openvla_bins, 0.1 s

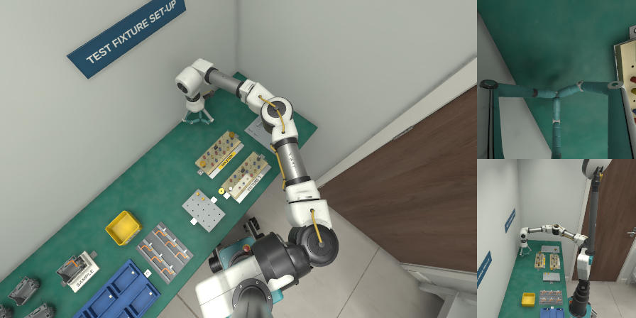R -185 -184 1059, 0 35 94, 0 94 -35, 5, tips 0 -8 167, 8 5 168, -8 4 168. Base. Camera 939, 0 -36 -93

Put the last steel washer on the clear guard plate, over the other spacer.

143 136 120 128 128 128 0 128 128 128 128 128 128 128 128 128 128 128 128
